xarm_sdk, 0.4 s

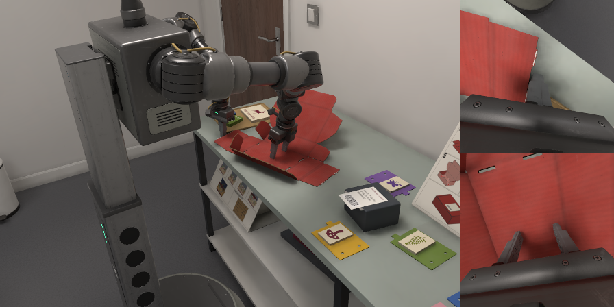R 514 24 17, -7 25 -97, 96 28 0, 59. L 416 291 15, 0 0 -100, -28 96 0, 0. Base. Camera -273 -1158 809, 39 78 -48, 87 -48 -8
right.set_servo_cartesian([514.0, 23.7, 16.8, 179.9, -14.8, 106.3])
right.set_gripper_position(458)
left.set_servo_cartesian([416.2, 291.1, 15.4, -179.8, -0.1, -163.9])
left.set_gripper_position(0)
base.move(0.0, 0.0, 0.0)

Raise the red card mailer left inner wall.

right.set_servo_cartesian([512.4, 24.0, 8.8, 179.9, -15.0, 106.2])
right.set_gripper_position(462)
left.set_servo_cartesian([419.5, 284.9, 15.4, -179.8, -0.1, -163.9])
left.set_gripper_position(1)
